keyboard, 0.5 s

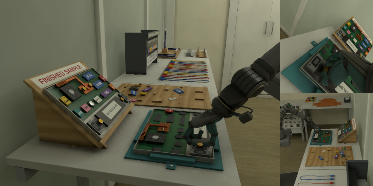R 165 340 582, 0 100 0, -97 0 23, 9, tips 14 24 90, 17 54 91, 6 38 59. Base. Camera 1124, 0 30 95, 100 1 0

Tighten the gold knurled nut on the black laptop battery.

> x9 thumb 0 10 -2 index 0 -12 -3
